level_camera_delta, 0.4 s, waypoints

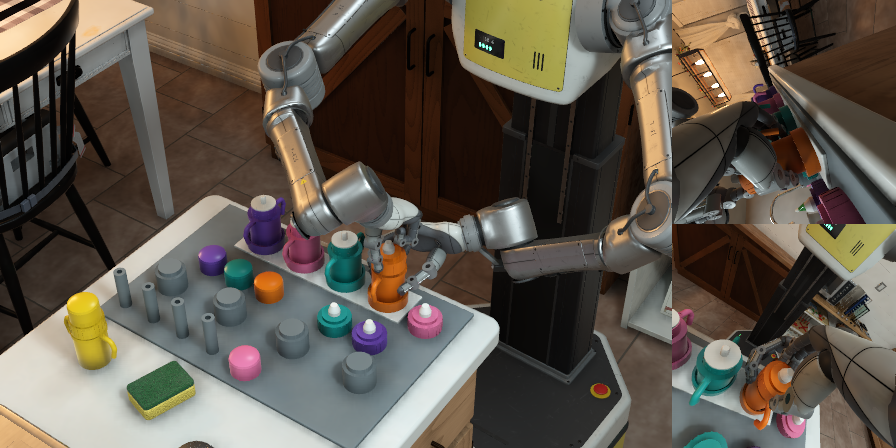R 54 1249 1455, -2 100 0, 66 1 75, 48, tips 13 18 134, 27 83 135, 7 82 135, -11 47 61. L 56 1312 1460, -69 32 -65, 69 0 -72, 49, tips 13 -18 134, 24 -83 135, 7 -83 135, -11 -83 131. Base. Camera 1366, -2 63 78, 100 3 0

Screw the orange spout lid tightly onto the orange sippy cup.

R498499499499599499486t501517497i499494499m499494498r500500500 L500500499500500499485t507446477i498533490m499518495r500508499 B500500500
